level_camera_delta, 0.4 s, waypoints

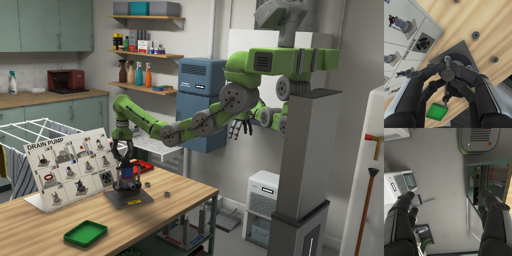R 308 549 1916, 0 100 0, -69 0 -73, 126, tips 18 -74 147, 18 74 147, -18 74 147, -18 -74 147. L -296 580 1540, 1 100 0, 100 -1 0, 6, tips 18 10 147, 18 -12 147, -18 -12 146, -18 12 146. Base. Camera 759, 1 26 96, 100 -5 0

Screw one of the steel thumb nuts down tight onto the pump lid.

L500500500500507501499t500501500i500501500m500507500r500493500 B500500500
